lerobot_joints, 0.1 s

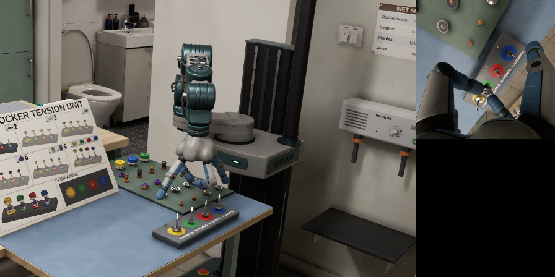R joints 46 -85 48 57 -4 75 -31, 559 205 102, -2 0 -100, 28 96 0, 17, tips 0 -17 127, 109 0 149, 0 18 127, -110 0 149. Torso joints 585. Base. Camera 1753 1059 722, -78 -54 -31, -59 80 9
{"j1.pos": 45.6, "j2.pos": -84.8, "j3.pos": 48.1, "j4.pos": 57.3, "j5.pos": -3.5, "j6.pos": 75.3, "j7.pos": -31.4, "grip.pos": 10, "thumb_x.pos": 0.0, "thumb_y.pos": -17.4, "thumb_z.pos": 127.2, "index_x.pos": 108.9, "index_y.pos": 0.0, "index_z.pos": 149.1, "middle_x.pos": 0.0, "middle_y.pos": 18.2, "middle_z.pos": 127.2, "ring_x.pos": -109.6, "ring_y.pos": 0.0, "ring_z.pos": 149.3, "t1.pos": 585.4, "forward.pos": 0.0, "left.pos": 0.0, "turn_left.pos": 0.0}

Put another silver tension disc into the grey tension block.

{"j1.pos": 38.1, "j2.pos": -77.2, "j3.pos": 52.7, "j4.pos": 51.8, "j5.pos": -1.4, "j6.pos": 75.8, "j7.pos": -33.8, "grip.pos": 1, "thumb_x.pos": 0.0, "thumb_y.pos": -15.6, "thumb_z.pos": 126.4, "index_x.pos": 109.0, "index_y.pos": 0.0, "index_z.pos": 149.1, "middle_x.pos": 0.0, "middle_y.pos": 15.6, "middle_z.pos": 125.5, "ring_x.pos": -109.5, "ring_y.pos": 0.0, "ring_z.pos": 149.4, "t1.pos": 585.5, "forward.pos": 0.0, "left.pos": 0.0, "turn_left.pos": 0.0}
